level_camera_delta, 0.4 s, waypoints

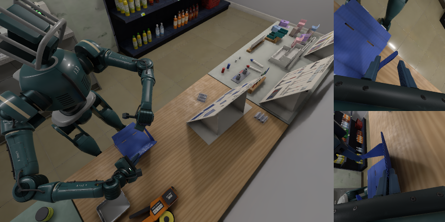R -158 780 262, 30 55 78, 55 57 -61, 3. L -154 754 447, -25 88 40, 36 -30 88, 40. Base. Camera 866, -1 82 57, 100 2 0

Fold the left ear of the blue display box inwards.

R500500500500500500497 L491522514500499500469 B500500500
